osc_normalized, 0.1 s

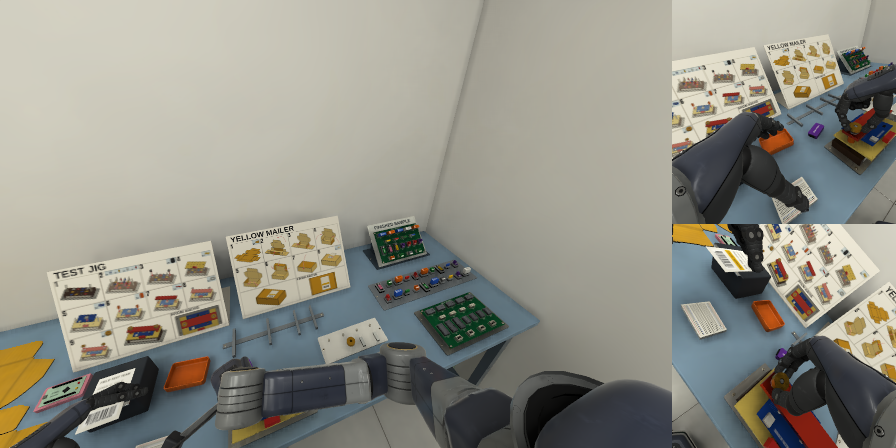R 407 110 104, -1 1 -100, 92 39 -1, 19, tips 14 29 124, 24 62 125, 6 64 125, -10 42 56, -22 42 51. L 412 304 147, 0 -56 -83, -94 29 -19, 96, tips 15 12 123, 21 -106 124, 4 -106 125, -13 -107 122, -28 -104 102. Base. Camera 117 -30 715, 80 -30 -53, -35 -94 0

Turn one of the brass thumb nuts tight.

[0.002, 0.001, 0.000, -0.003, -0.002, -0.333, 0.92, 0.000, 0.000, 0.000, 0.000, 0.000, 0.000, 0.000, 0.000, 0.000, 0.000, 0.000, 0.000, 0.000, 0.000, 0.000, 0.000, 0.000, 0.000, 0.000, 0.000, 0.000, -1.00, 0.000, 0.000, 0.000, 0.000, 0.000, 0.000, 0.000, 0.000, 0.000, 0.000, 0.000, 0.000, 0.000, 0.000, 0.000, 0.000, 0.000, 0.000]
